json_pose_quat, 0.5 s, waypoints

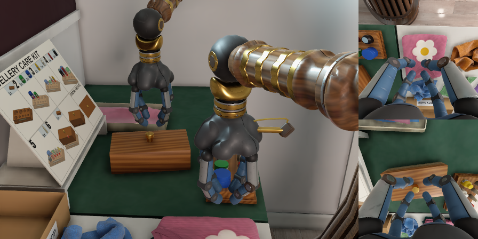R 628 -114 135, -1 -1 -100, -72 70 0, 43, tips 0 -31 179, 30 0 179, 0 31 179, -31 0 179. L 432 284 163, 0 -1 -100, -71 71 0, 27, tips 0 24 179, 24 0 179, 0 -23 179, -23 -1 179. Base. Camera 491 952 652, 5 -90 -44, -100 -5 -1
{"right": {"position": [0.628, -0.114, 0.135], "rotation": [0.003, 0.388, -0.922, 0.001], "gripper": 0.043, "thumb": [0.000, -0.031, 0.179], "index": [0.030, 0.000, 0.179], "middle": [0.000, 0.031, 0.179], "ring": [-0.031, 0.000, 0.179]}, "left": {"position": [0.432, 0.284, 0.163], "rotation": [0.003, 0.382, -0.924, 0.003], "gripper": 0.027, "thumb": [0.000, 0.024, 0.179], "index": [0.024, 0.000, 0.179], "middle": [0.000, -0.023, 0.179], "ring": [-0.023, -0.001, 0.179]}, "base": [0.000, 0.000, 0.000]}

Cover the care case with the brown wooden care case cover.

{"right": {"position": [0.636, -0.084, 0.122], "rotation": [-0.002, 0.444, -0.896, 0.002], "middle": [0.000, 0.032, 0.179]}, "left": {"position": [0.438, 0.301, 0.164], "rotation": [0.002, 0.383, -0.924, 0.002], "gripper": 0.028, "thumb": [0.000, 0.023, 0.179], "index": [0.023, 0.000, 0.179], "middle": [0.000, -0.024, 0.179]}}
